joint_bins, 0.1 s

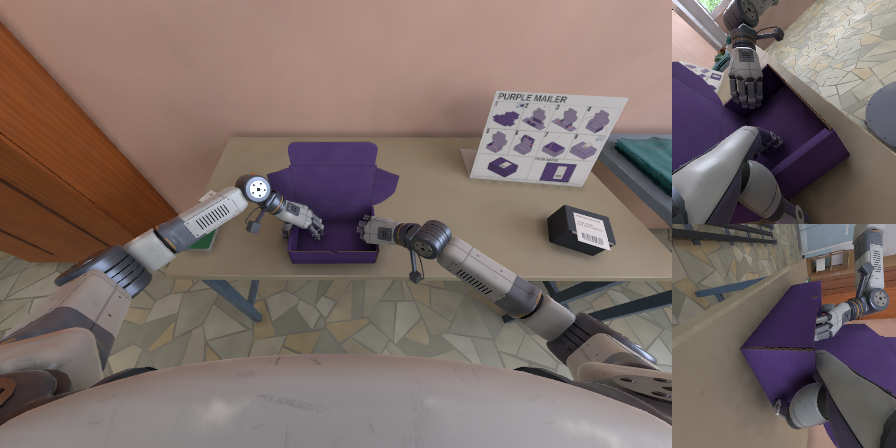R joints 20 43 -46 111 44 -37 -56, 519 -117 805, 67 0 -74, 3 100 3, 9, tips 16 38 124, 21 62 124, 4 63 125, -12 63 121, -28 64 109. L joints 46 37 -60 88 85 -66 -56, 507 109 798, 1 2 -100, 4 100 2, 91, tips 15 6 124, 21 -100 126, 4 -100 125, -13 -101 121, -28 -99 105. Torso joints 700. Base. Head 0 54. Camera 120 -1 1402, 59 0 -81, 0 -100 0

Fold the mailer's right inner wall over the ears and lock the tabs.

128 128 128 128 128 128 128 0 128 126 129 128 129 128 128 129 128 128 129 128 128 129 128 128 128 128 128 128 128 128 233 128 128 128 128 128 128 128 128 128 128 128 128 128 128 128 128 128 128 128 128 128
